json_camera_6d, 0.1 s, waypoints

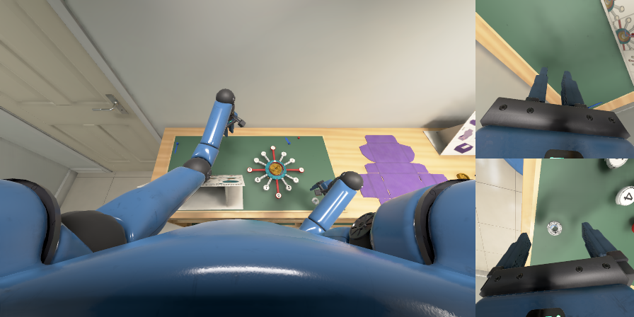R 410 198 795, -9 50 86, -39 -81 43, 94. L -50 -141 846, 0 47 88, -75 58 -31, 28. Base. Head 0 62. Camera 871, 0 -47 -88
{"right": {"position": [0.410, 0.198, 0.795], "rotation": [-0.917, 0.292, -0.270, -0.387, -0.813, 0.435], "gripper": 0.094}, "left": {"position": [-0.050, -0.141, 0.846], "rotation": [0.662, 0.661, -0.352, -0.749, 0.584, -0.313], "gripper": 0.028}, "base": [0.000, 0.000, 0.000], "head": [0.000, 1.079]}

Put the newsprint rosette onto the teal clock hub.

{"right": {"position": [0.412, 0.198, 0.797], "rotation": [-0.916, 0.295, -0.270, -0.390, -0.811, 0.435], "gripper": 0.094}, "left": {"position": [-0.048, -0.141, 0.846], "rotation": [0.662, 0.662, -0.350, -0.749, 0.582, -0.316], "gripper": 0.028}, "base": [0.000, -0.002, -0.001], "head": [-0.011, 1.077]}
